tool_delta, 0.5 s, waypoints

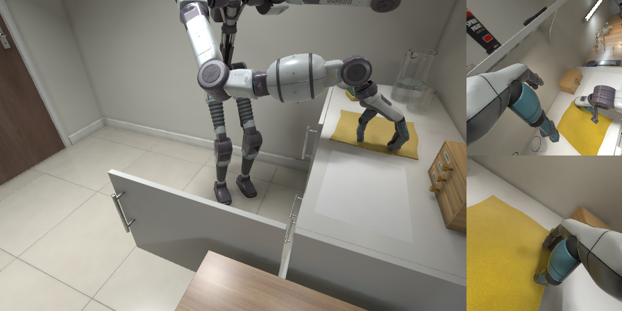R 466 448 705, 1 100 0, 88 -1 -47, 70, tips 21 13 153, 30 103 154, 6 104 154. L 482 7 877, 9 99 -15, -49 17 85, 119, tips 22 14 152, 30 -130 154, 6 -130 154. Camera 1333, -1 58 81, 100 2 0

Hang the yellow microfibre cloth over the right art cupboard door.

R499500507500500500499t500501500i500500500m500500500 L500500500500500500500
